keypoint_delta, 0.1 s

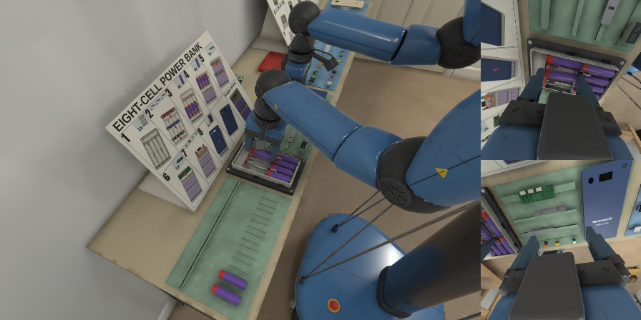R 132 522 643, 0 100 0, 42 0 91, 94. L 22 570 470, -11 99 5, 90 12 -43, 64. Base. Camera 626, -5 79 61, 100 7 0

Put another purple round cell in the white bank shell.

R500500500 L499503499494499505512503497 B500500500
